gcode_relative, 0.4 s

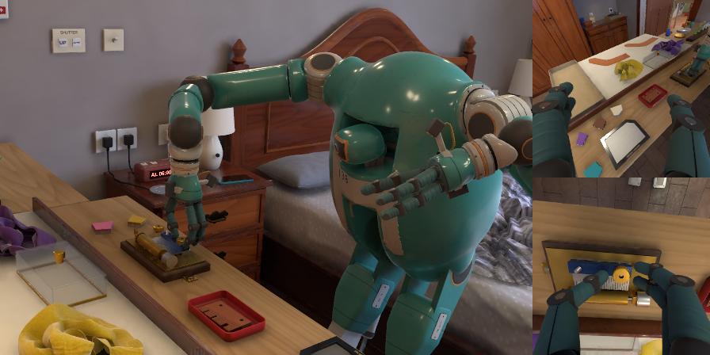R 487 -185 62, 1 1 -100, -13 99 1, 35, tips 0 -27 145, 12 26 147, -12 24 147. L 445 309 307, 76 -50 -41, -61 -78 -17, 126, tips 0 75 145, 12 -74 147, -12 -74 147. Base. Camera 1176 919 630, -61 -73 -31, -78 62 7

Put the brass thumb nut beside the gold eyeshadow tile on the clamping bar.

T1 G91 G1 X-1.1 Y-4.9 Z17.5 A0.0 B0.0 C4.2 S35.0
T1 M100 (thumb) 0.0 0.0 0.1
T1 M100 (index) 0.0 -2.0 -0.1
T1 M100 (middle) 0.0 1.2 0.0
